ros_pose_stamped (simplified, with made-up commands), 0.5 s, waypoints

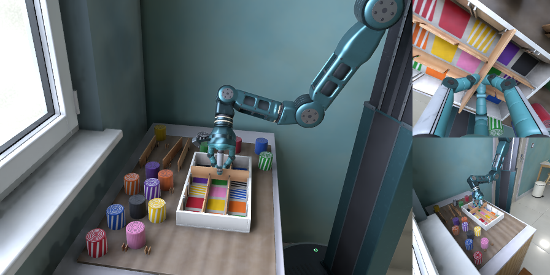R 473 -102 82, 2 0 -100, -41 -91 -1, 0, tips 0 -11 152, 6 3 151, -6 3 151. Base. Camera 817 807 707, -27 -84 -46, -96 29 3
pose: {position: {x: 0.4733, y: -0.1023, z: 0.0821}, orientation: {x: -0.978, y: 0.207, z: -0.007, w: 0.003}}
gripper: {position: 0.0000}
thumb: {thumb_x: 0.0000, thumb_y: -0.0108, thumb_z: 0.1518}
index: {index_x: 0.0055, index_y: 0.0032, index_z: 0.1508}
middle: {middle_x: -0.0056, middle_y: 0.0032, middle_z: 0.1513}
base: {forward: 0.0000, left: 0.0000, turn_left: 0.000}

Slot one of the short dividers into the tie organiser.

pose: {position: {x: 0.4733, y: -0.1024, z: 0.0567}, orientation: {x: -0.978, y: 0.207, z: -0.008, w: 0.003}}
gripper: {position: 0.0357}
thumb: {thumb_x: 0.0000, thumb_y: 0.0181, thumb_z: 0.1316}
index: {index_x: -0.0264, index_y: -0.0152, index_z: 0.1204}
middle: {middle_x: 0.0262, middle_y: -0.0157, middle_z: 0.1205}
base: {forward: -0.0002, left: 0.0000, turn_left: -0.001}
